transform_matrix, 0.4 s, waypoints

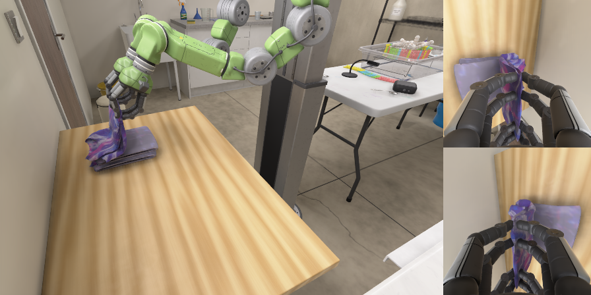R 588 -75 179, 57 2 -82, -82 -2 -57, 1, tips 18 -11 144, 18 6 142, -18 6 143, -18 -11 145. L 585 45 179, 57 1 -82, 82 2 57, 3, tips 19 12 145, 18 -7 142, -18 -7 143, -18 11 145. Base. Camera 601 787 518, -36 -74 -57, -90 43 1
right matrix: 0.022 -0.825 0.565 0.588 -1.000 -0.016 0.016 -0.075 -0.004 -0.565 -0.825 0.179; gripper: 0.001; thumb: 0.018 -0.011 0.144; index: 0.018 0.006 0.142; middle: -0.018 0.006 0.143; ring: -0.018 -0.011 0.145
left matrix: -0.022 0.825 0.565 0.585 1.000 0.018 0.012 0.045 0.000 0.565 -0.825 0.179; gripper: 0.003; thumb: 0.019 0.012 0.145; index: 0.018 -0.007 0.142; middle: -0.018 -0.007 0.143; ring: -0.018 0.011 0.145
base: 0.000 0.000 0.000

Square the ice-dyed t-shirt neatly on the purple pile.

right matrix: 0.022 -0.816 0.577 0.717 -1.000 -0.016 0.016 -0.072 -0.004 -0.578 -0.816 0.267; gripper: 0.000; thumb: 0.018 0.011 0.132; index: 0.018 -0.022 0.125; middle: -0.018 -0.023 0.125; ring: -0.018 0.022 0.124
left matrix: -0.022 0.818 0.575 0.715 1.000 0.018 0.013 0.048 0.000 0.575 -0.818 0.267; gripper: 0.000; thumb: 0.019 -0.013 0.132; index: 0.018 0.022 0.125; middle: -0.018 0.021 0.125; ring: -0.018 -0.022 0.124
